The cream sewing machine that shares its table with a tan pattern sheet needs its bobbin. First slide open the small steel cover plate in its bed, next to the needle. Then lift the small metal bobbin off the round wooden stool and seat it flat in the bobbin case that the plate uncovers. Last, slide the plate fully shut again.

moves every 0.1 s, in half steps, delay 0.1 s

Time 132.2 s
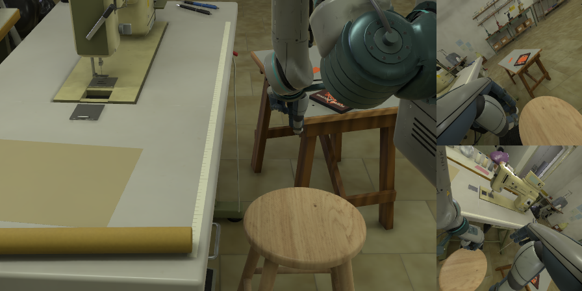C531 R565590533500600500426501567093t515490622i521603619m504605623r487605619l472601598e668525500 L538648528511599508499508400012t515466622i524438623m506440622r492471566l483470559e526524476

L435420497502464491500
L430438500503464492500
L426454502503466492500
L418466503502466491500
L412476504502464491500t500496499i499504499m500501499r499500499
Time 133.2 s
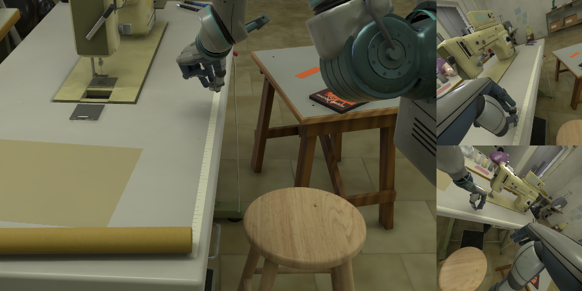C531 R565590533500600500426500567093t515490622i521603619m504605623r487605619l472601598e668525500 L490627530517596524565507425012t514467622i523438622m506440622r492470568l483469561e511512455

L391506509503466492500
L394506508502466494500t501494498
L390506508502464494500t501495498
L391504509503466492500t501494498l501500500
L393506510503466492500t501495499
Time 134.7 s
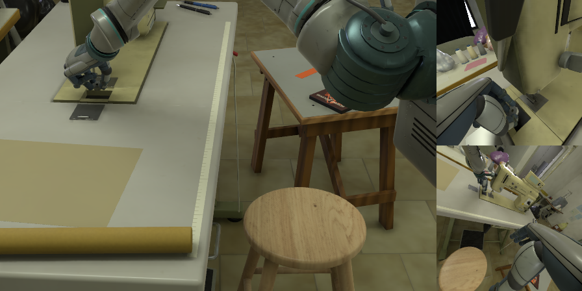C531 R565590533500600500426500567093t515490622i521603619m504605623r487605619l472601598e668525500 L434635548512593536595500468012t515466622i524438623m506441622r492470566l483470560e498540471

L500502500
L500504503
L499508504
L499510504
L499510504
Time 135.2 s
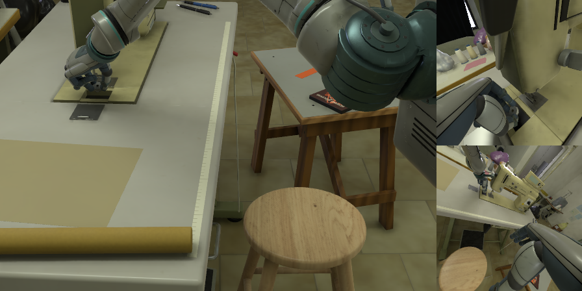C531 R565590533500600500426500567093t515490622i521603619m504605623r487605619l472601598e668525500 L434636548512593536595500467012t515467622i524438623m506441622r492470568l483469561e498541472

L500508503
L502510501
L500510500
L500512500
L500510500
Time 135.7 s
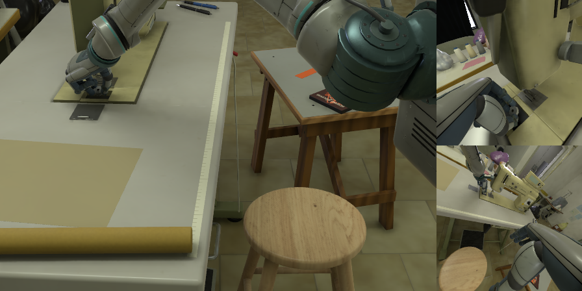C531 R565590533500600500426500567093t515490622i521603619m504605623r487605619l472601598e668525500 L434639549512593536595500468012t515467622i524438623m506441622r492470568l483469561e498543472

L500510500
L500510500
L500510500
L500506500
hold
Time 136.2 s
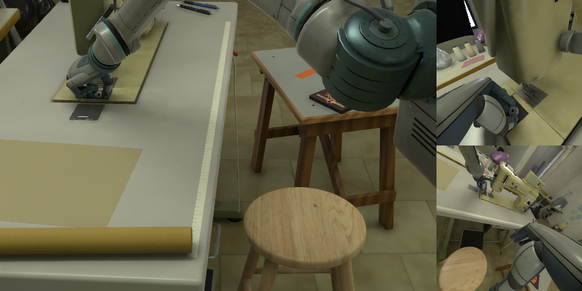C531 R565590533500600500426500567093t515490622i521603619m504605623r487605619l472601598e668525500 L434642549512593536595500468012t515467622i524438622m506441622r492470568l483469561e498545473

hold
Lt500497499i499502500m500500499r500501500l500500501
Lt501500500i500499500m500501500r500500501l501500500
Lt500502500i500498500m500498500r500500499l501500500
Lt500504500i500497500m500496500r500500499l501500500
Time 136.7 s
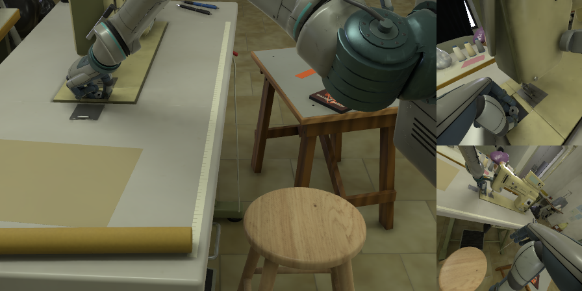C531 R565590533500600500426501567093t515490622i521603619m504605623r487605619l472601598e668525500 L434642549512593536595500468013t515467622i524437623m506440622r492470569l482469561e498545473

Li500497500
Li500500499
Li500502499
Lt500503500
hold
Lt500504500
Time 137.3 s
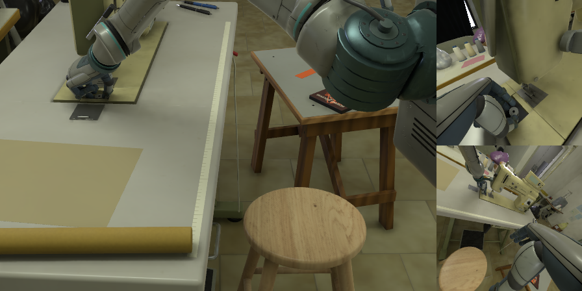C531 R565590533500600500426501567093t515490622i521603619m504605623r487605619l472601598e668525500 L434642549512593536595500468017t515469621i524437622m506437622r492470568l482469561e497545473

Lt500504501
L500498500
L500488500t500505501
L501474498t500505501
L502464484t500503501m500499500r500499500l500500501
L500460463501502498500t500499500i500499500r500500503l500500504
L498470439504502495500i500498501m500498501r499499504l500500505
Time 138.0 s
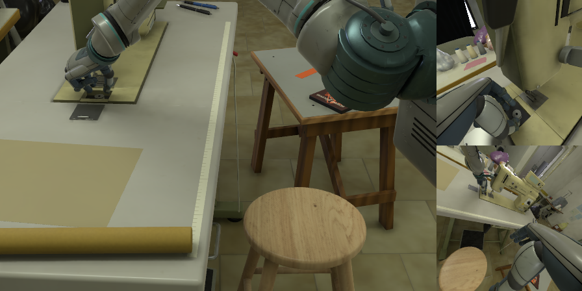C531 R565590533500600499426501567093t515490622i521603619m504605623r487605619l472601598e668525500 L434635545513592536594500467022t515474622i524437622m506436622r492470569l482469562e497538469

L499486424503502492500t500497500i500498501r499498504l500500505
L501496416504504491500t500498500r500499503l501500504
L502498417504504491500i500499500r500499503l501499504
L504502418504502491500
L502508424504502491500r500500502l500499502
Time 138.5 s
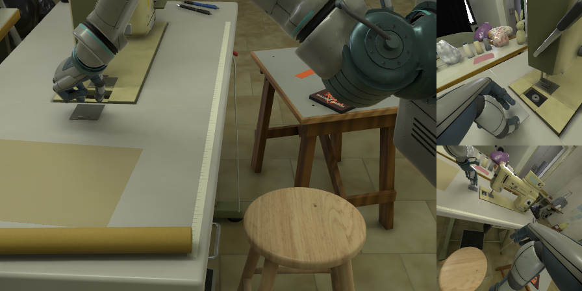C531 R565590533500600500426501567093t515490622i521603619m504605623r487605619l472601598e668525500 L435632524520590540593495465022t515471622i524434623m506434623r492468576l482469568e487530446

L502518444505502494500l500499502
L502528471r500500501
L501528488l500499502
hold
hold
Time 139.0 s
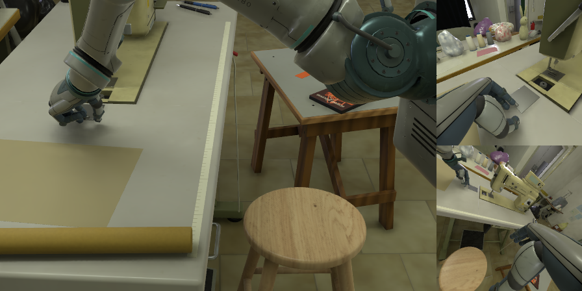C531 R565590533500600500426501567093t515490622i521603619m504605623r487605619l472601598e668525500 L435637516523588541593493464022t515471622i524434623m506434623r492468578l482468570e482533436

hold
hold
L500504510
L502506521
L502504531
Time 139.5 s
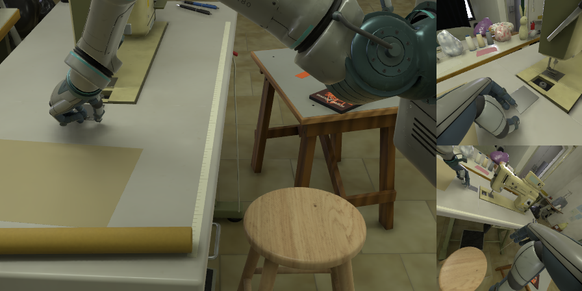C531 R565590533500600500426500567093t515490622i521603619m504605623r487605619l472601598e668525500 L435638517523588542593493464021t515471622i524434623m506435623r492468578l482468571e482533437

L503502542
L505502554m501498501
L507502565m501496502
L507500565
L507500560m501495502
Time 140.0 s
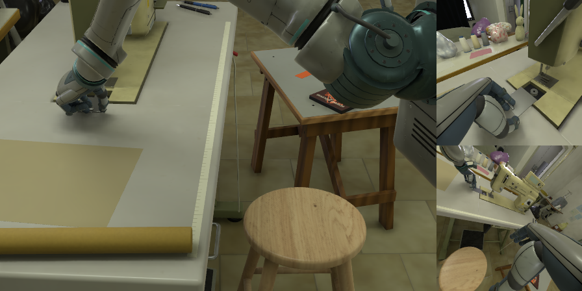C531 R565590533500600500426500567093t515490622i521603619m504605623r487605619l472601598e668525500 L436638530523588541593493464020t515471622i524434623m506437622r492468578l482468571e485536450

L507500555501502498500m501494502
L505502546
L504502538m502494502
L504502528
L504500518m502493502
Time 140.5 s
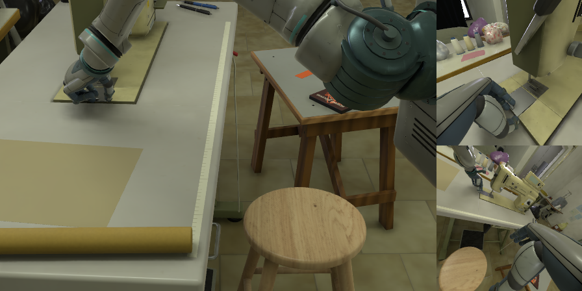C531 R565590533500600500426500567093t515490622i521603619m504605623r487605619l472601598e668525500 L437638540524588541593492463021t515471622i524434623m506436622r492468578l482468571e488539458

L505500514
hold
Lm502491503
L504498511t500505500i500495500m502485503
L504488498t500517500i500483500m502470501
L502476484t500529500i500473499m502456498
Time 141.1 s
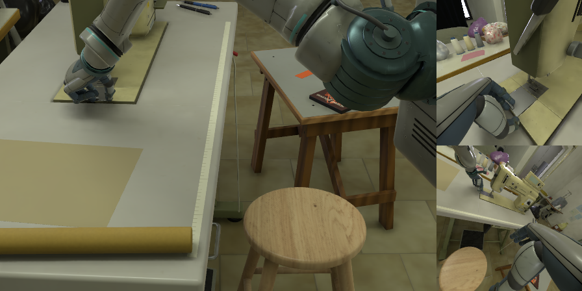C531 R565590533500600500426500567093t515490622i521603619m504605623r487605619l472601598e668525500 L437638540524588540593492464026t515474622i524431623m506434622r492468578l482468571e488539459

L501460468t500523499i500478498m502456495
L506454452t500513499m500479497
L512446437m499505501
L514442431m498513504
L515444434m499511503
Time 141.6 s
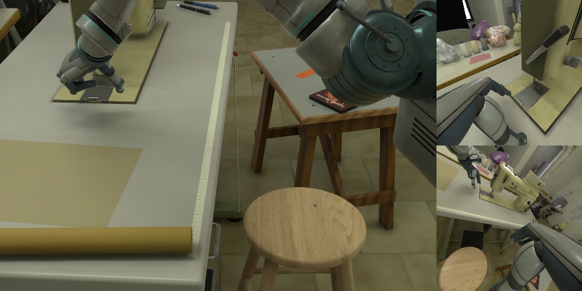C531 R565590533500600500426501567093t515490622i521603619m504605623r487605619l472601598e668525500 L439626528523588541593493463084t515500622i524405622m507397621r492468578l482468571e489528448

L514452441
L510462450
L507470463m500501500
L503482480
L500494493
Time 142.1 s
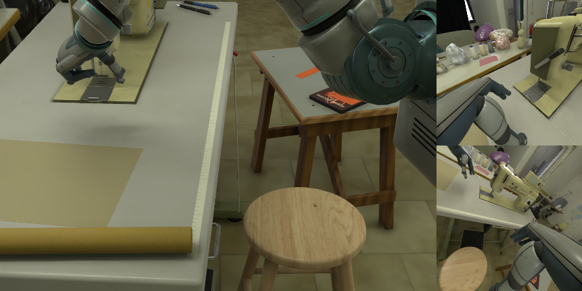C531 R565590533500600500426500567093t515490622i521603619m504605623r487605619l472601598e668525500 L442615515524588542593493463080t515500622i524405622m506405623r492468578l482468571e493516433

hold
hold
hold
hold
hold
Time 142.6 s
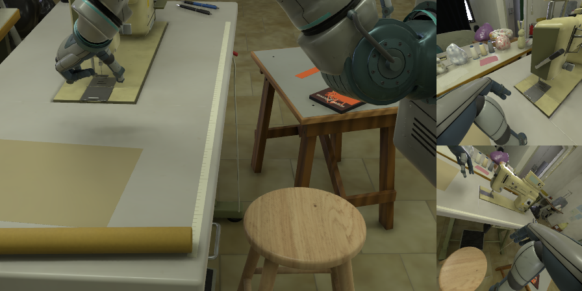C531 R565590533500600500426500567093t515490622i521603619m504605623r487605619l472601598e668525500 L442615515524588541593492463080t515500622i524405622m506405623r492468578l482468571e493516433

hold
hold
hold
hold
hold
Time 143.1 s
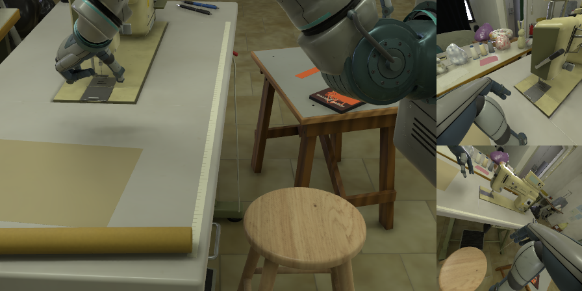C531 R565590533500600500426500567093t515490622i521603619m504605623r487605619l472601598e668525500 L442615515524588541593492463080t515500622i524405622m506405623r492468578l482468571e493516433

done
